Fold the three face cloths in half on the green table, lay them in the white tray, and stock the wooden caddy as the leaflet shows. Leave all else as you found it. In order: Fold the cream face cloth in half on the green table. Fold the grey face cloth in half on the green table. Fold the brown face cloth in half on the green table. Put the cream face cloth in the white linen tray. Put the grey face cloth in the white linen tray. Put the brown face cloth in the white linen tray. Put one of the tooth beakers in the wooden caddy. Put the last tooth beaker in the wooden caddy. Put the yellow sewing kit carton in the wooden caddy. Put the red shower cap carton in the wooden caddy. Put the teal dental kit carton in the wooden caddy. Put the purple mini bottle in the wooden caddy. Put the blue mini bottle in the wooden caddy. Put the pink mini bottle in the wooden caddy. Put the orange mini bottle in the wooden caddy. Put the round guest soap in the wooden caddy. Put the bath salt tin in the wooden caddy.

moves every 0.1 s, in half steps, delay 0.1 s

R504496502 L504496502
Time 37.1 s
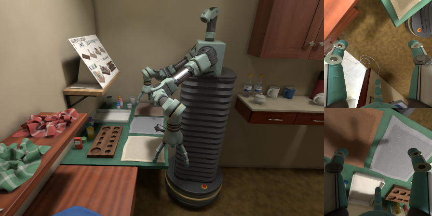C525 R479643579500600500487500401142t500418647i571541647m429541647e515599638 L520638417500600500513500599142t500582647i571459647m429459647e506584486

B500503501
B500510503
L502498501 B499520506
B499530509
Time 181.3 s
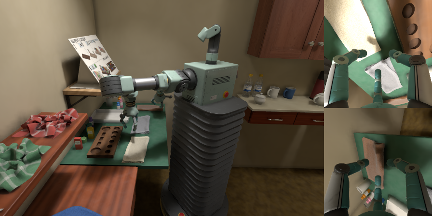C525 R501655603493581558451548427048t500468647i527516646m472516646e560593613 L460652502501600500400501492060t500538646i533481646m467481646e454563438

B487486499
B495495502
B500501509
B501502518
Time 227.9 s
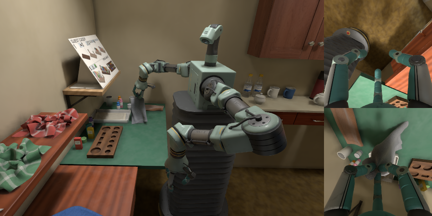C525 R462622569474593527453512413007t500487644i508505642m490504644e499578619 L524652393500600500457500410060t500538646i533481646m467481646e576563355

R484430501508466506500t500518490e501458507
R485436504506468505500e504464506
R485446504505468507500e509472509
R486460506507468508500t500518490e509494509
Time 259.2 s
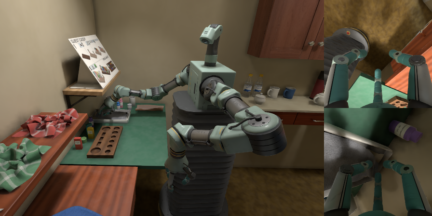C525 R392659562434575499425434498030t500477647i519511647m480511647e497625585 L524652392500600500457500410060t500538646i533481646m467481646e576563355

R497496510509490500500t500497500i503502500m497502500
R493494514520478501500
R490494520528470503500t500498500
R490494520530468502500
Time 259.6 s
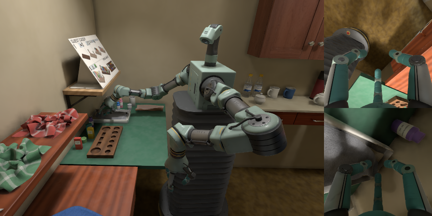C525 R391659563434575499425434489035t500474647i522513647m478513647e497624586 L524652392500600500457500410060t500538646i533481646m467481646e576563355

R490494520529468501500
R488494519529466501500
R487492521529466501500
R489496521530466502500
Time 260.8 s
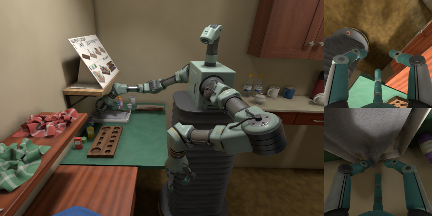C525 R384657573432574499457459420036t500474647i522513647m478513647e492613593 L524652392500600500457500410060t500538646i533481646m467481646e576563355

R494500513520478501500
R496506507
R499516502
R500522500
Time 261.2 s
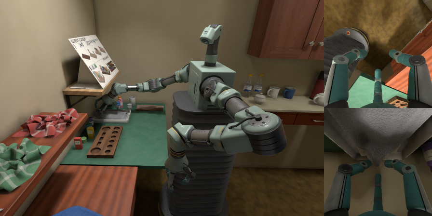C525 R383658575432573499465466413036t500474647i522513647m478513647e492612593 L524652393500600500457500410060t500538646i533481646m467481646e576563355

R500526500
R501528503
R501528503
R499526502
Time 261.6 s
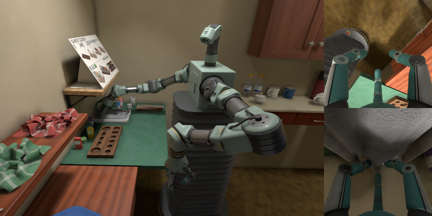C525 R383662575432574498465466413036t500474647i522513647m478513647e491613591 L524652393500600500457500410060t500538646i533481646m467481646e576563355

R500522500
R500516500
hold
R502502501
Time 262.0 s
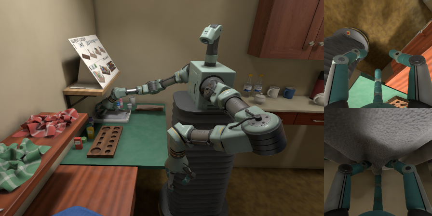C525 R382667574432573498465466413036t500474647i522513647m478513647e491614589 L524652393500600500457500410060t500538646i533481646m467481646e576563355

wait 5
R504498502
R504500502
hold
R502502501
hold
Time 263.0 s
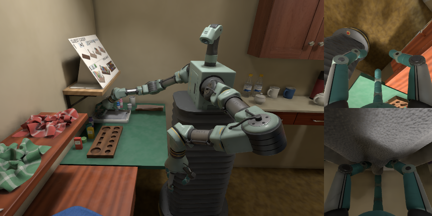C525 R382667575432573499465466413036t500474647i522513647m478513647e491614588 L524652393500600500457500410060t500538646i533481646m467481646e576563355

R502502501
hold
Ri501500500
hold
Rt500497500i503501500m498501500
Ri504501500
Rt500496500
Rt500497501
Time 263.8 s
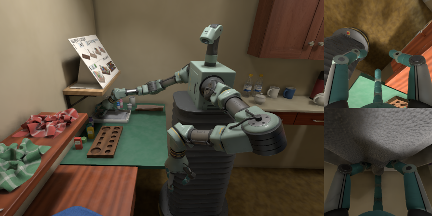C525 R382668574432573499465466413039t500472646i524514646m476514647e491614588 L524652392500600500457500410060t500538646i533481646m467481646e576563355

Rt500495501i505502501m498501500
R504500500t500495501i505502501
Rt500493501i507503501m497502500
R504498502t500493501i507503501
R502498501i507502500m498501500
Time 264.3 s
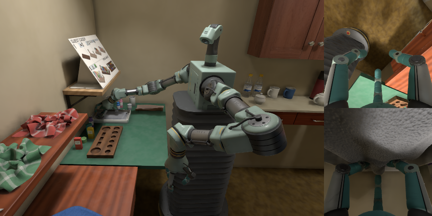C525 R382668574432573498465466413047t500468647i528516647m473516647e491615588 L524652392500600500457500410060t500538646i533481646m467481646e576563355

Rt500495500
Rt500494500i505502500m498501500
R503500504t500494500
Rt500492501i506503501m497502500
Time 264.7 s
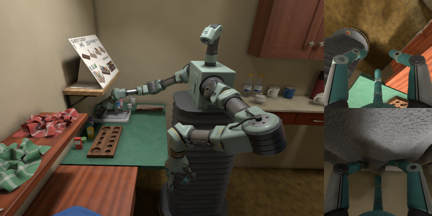C525 R382668574432573498465466413053t500465646i531517646m471517647e491614588 L524652392500600500457500410060t500538646i533481646m467481646e576563355

hold
R504498502t500491501i506503501m496502500
Ri505503500
Rt500490500i507504500m496502500
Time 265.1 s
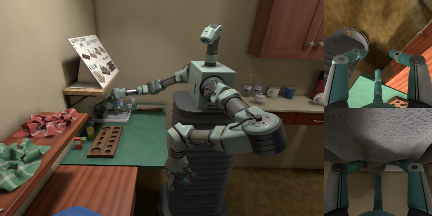C525 R382667574432573498465466413060t500462646i534519647m468519647e491614588 L524652392500600500457500410060t500538646i533481646m467481646e576563355

R503500504
Rt500491500i507504500m497502500
R503500504i505503500
Rt500491501i505503500m497502500
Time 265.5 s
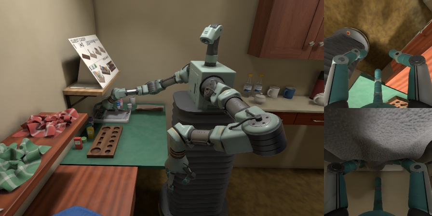C525 R382667574432573498465466413071t500456646i540523646m465521647e491614588 L524652392500600500457500410060t500538646i533481646m467481646e576563355

R504498502
Rt500491501i505503500m496502500
R503500504t500492500
Rt500491500m496502500
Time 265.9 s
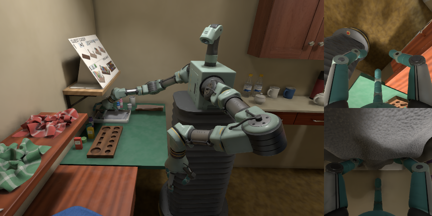C525 R382667573432573499465466413080t500451647i544525646m461522647e491614588 L524652392500600500457500410060t500538646i533481646m467481646e576563355

R503500504i499499500
Ri498499500
Rt500499500i497498500m503498499
Rt500506500i493496500m508495499
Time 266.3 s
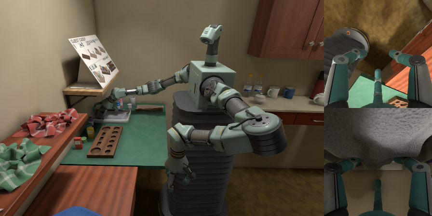C525 R382667573432573499465466413083t500448646i543525646m459524647e491614588 L524652392500600500457500410060t500538646i533481646m467481646e576563355

Rt500511499i489494499m513492498
Rt500510499
Rt500508499
Rt500505500i497498500m503498500
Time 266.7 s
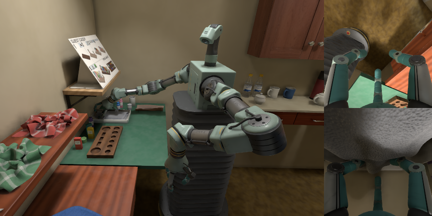C525 R382667574432574499465466413060t500459645i533519646m471517645e491614588 L524652393500600500457500410060t500538646i533481646m467481646e576563355

hold
Rt500502501m501500501
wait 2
R502494501t500501500
R502488501t500499500i501500500m498501500
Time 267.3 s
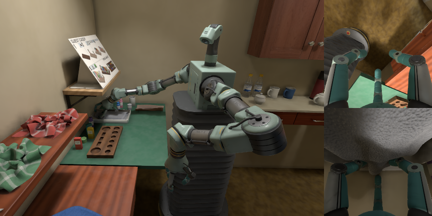C525 R382667574432574499465466413054t500463646i532518646m473516646e491614588 L524652393500600500457500410060t500538646i533481646m467481646e576563355

R504480502t500497501i503501501m494503501
R504476502t500499501i501501501
R505472503501500503500
R504472504t500505500i497498500m501499500
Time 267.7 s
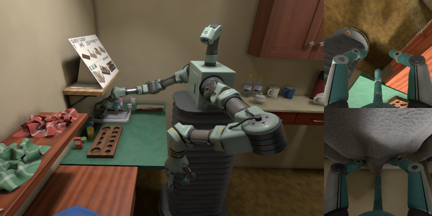C525 R382665574432574499465466413060t500461647i533519646m469518647e491614589 L524652392500600500457500410060t500538646i533481646m467481646e576563355

R504474509t500505499i495497499m506497499
R501476512i497498500m503498500
R500478513m501500500
R499482515t500507498i493496498m507496498
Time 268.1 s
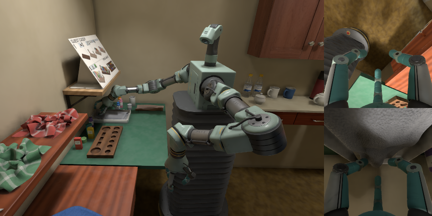C525 R382661575431573499465466413052t500466646i530517646m471516646e491613591 L524652393500600500457500410060t500538646i533481646m467481646e576563355

R501488521t500502500i498499500m503499500
R499494524t500503501i496498501m504498501
R500496527t500502501i498499501m502499501
R498498526t500507500i493496500m503498500
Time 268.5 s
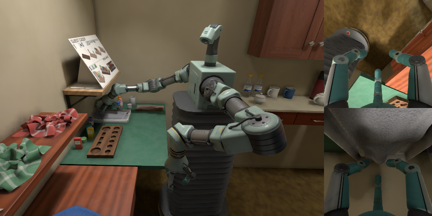C525 R382659578431573499465466413044t500469646i526515647m475515647e491611592 L524652393500600500457500410060t500538646i533481646m467481646e576563355

R498498526t500505500i495497500m505497500
R498498526t500508500i493496500
R498498526t500504500i496498500m504497500
R498498526t500508500i496497500m505497500
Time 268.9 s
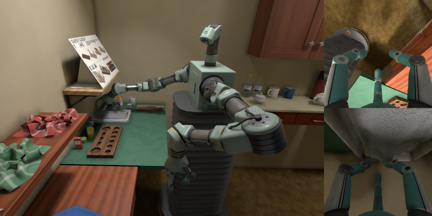C525 R381659582432573499465466413030t500477646i520511647m479512647e491610593 L524652393500600500457500410060t500538646i533481646m467481646e576563355

R498498521t500504500i496497500
R499498515t500504500i496497500m505498500
R500504509t500504500i495498500m505497500
R503510504t500505498i494497497m506496497
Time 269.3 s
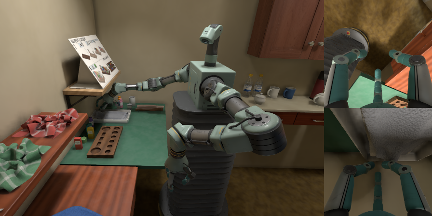C525 R380659586431573499465466413020t500482646i516509647m484510647e491610593 L524652393500600500457500410060t500538646i533481646m467481646e576563355

R504520502t500510496i487493493m513493493
R503528499t500501500i497498499m503498499
R503532499t500503499i496497498m505497498
R502528496t500495503i506503504m494503504
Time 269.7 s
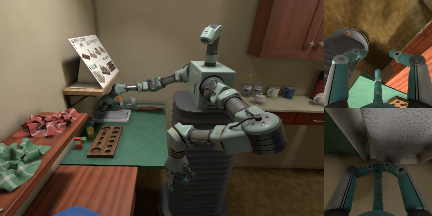C525 R380663586432573499465466413003t500489645i507504644m492505644e490611591 L524652393500600500457500410060t500538646i533481646m467481646e576563355

R504518488i505503503m496503503
R504508475
R505502469m498501501
R505500464
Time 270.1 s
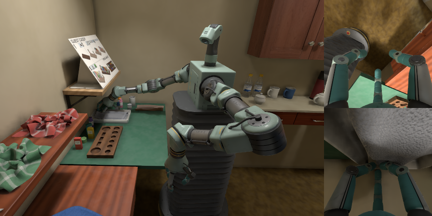C525 R380667584431573499465466413011t500486647i512506646m488507646e490612590 L524652393500600500457500410060t500538646i533481646m467481646e576563355

R503500463
R503500463
R503500463
R505500464
